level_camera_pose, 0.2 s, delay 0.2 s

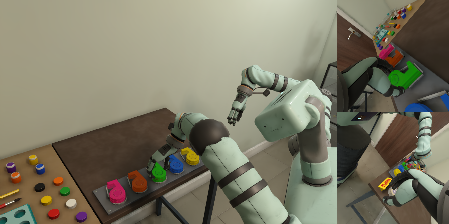R 316 567 959, 0 100 0, -68 0 -74, 30, tips 12 18 105, 18 61 105, 3 60 106. L 4 653 724, 0 100 0, 80 0 60, 44, tips 13 -11 104, 18 -67 105, 4 -69 105. Base. Camera 689, 3 49 87, 100 -6 0
R579642490500600500432500426030t500500500i500500500m500500500 L501663431500600500580500560044t500500500i500500500m500500500 B500500500

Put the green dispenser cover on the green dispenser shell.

Rt500499500m501501500 L501664431500600500580500560048t500502500i500497500m500498500
